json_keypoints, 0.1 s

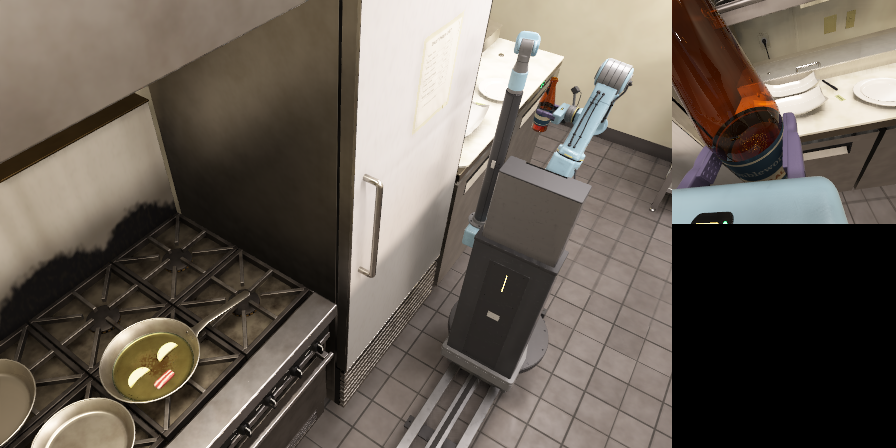R 448 181 251, 7 100 -1, 100 -7 0, 58. Base. Camera -1594 -218 1435, 59 41 -70, 58 -82 1
{"arm": {"points": [440.1, 61.2, 252.7, 409.3, 183.6, 251.0, 487.5, 178.2, 251.2]}, "base": [0.0, 0.0, 0.000]}

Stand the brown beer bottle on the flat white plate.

{"arm": {"points": [439.2, 61.5, 253.7, 413.4, 183.6, 252.2, 481.8, 178.8, 252.2]}, "base": [50.1, -1.0, 0.000]}
